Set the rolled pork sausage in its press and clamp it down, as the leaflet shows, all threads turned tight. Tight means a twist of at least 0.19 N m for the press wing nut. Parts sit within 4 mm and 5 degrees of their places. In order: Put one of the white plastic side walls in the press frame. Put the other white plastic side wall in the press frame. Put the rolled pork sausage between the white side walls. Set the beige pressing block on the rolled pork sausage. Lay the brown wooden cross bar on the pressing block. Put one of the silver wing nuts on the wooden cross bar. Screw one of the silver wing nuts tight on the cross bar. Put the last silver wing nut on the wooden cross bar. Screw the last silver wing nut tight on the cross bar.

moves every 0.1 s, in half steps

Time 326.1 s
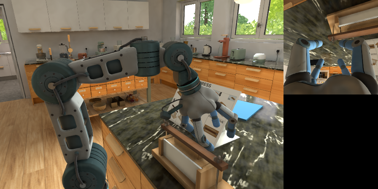C518 R553571374546589507543471585076t500452658i547500657m500547658r453500657e455525360

R463470482492492500500
R480484491496496502500
hold
R500500498
hold
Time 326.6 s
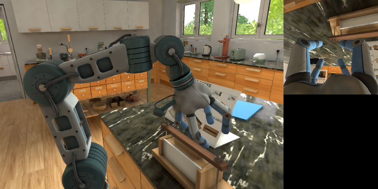C518 R550568372546589506541473587076t500452658i547500657m500547658r453500657e450526360

hold
hold
hold
hold
hold
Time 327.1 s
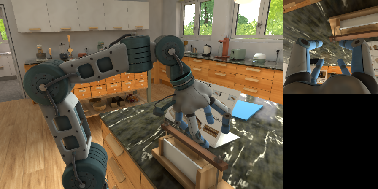C518 R550568372545589506541473587076t500452658i547500657m500547658r453500657e450526360

hold
hold
hold
hold
hold
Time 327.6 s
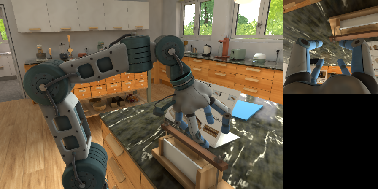C518 R550568372545589506541473587076t500452658i547500657m500547658r453500657e450526360

done
